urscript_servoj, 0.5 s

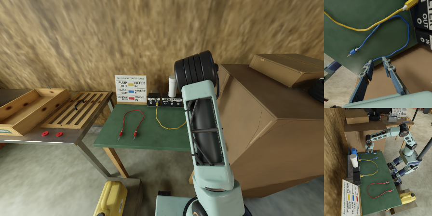R joints -20 40 -35 84 4 64 97, 560 -109 105, -10 -30 -95, 95 -30 0, 32. Torso joints 250. Base. Head 3 41. Camera 4 140 615, 76 4 -65, 6 -100 0
servoj([-0.3568, 0.7065, -0.6158, 1.4682, 0.0748, 1.1249, 1.6974])
rq_move(195)
set_torso([0.250])
set_base([0.000, 0.000, 0.0000])
set_head([0.0558, 0.7077])

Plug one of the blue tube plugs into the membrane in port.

servoj([-0.2690, 0.7971, -0.7356, 1.3928, 0.2845, 1.3491, 2.2105])
set_base([0.000, 0.000, 0.0002])
set_head([0.0536, 0.7084])
